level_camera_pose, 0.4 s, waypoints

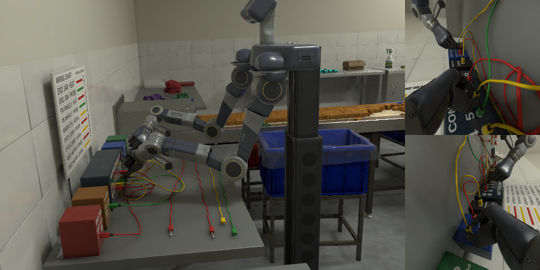R -366 530 1760, -70 72 -4, 9 3 -100, 2, tips 16 34 124, 16 58 125, 7 45 63, -10 42 56, -22 42 51. L -336 530 1451, -71 70 -5, 7 0 -100, 2, tips 18 -34 124, 17 -57 126, 6 -45 63, -10 -43 55, -22 -42 51. Base. Camera 589, -1 25 97, 100 5 0
R409632690430572496509503400002t500500500i500500500m500500500r500500500l500500500 L416632613429570495507500400002t500500500i500500500m500500500r500500500l500500500 B500500500

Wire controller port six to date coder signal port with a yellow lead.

R407633690431572496510504401001t502526489i505474488r500501500l501499501 L415633612429570496506500400000t501474489i504526488r500500501
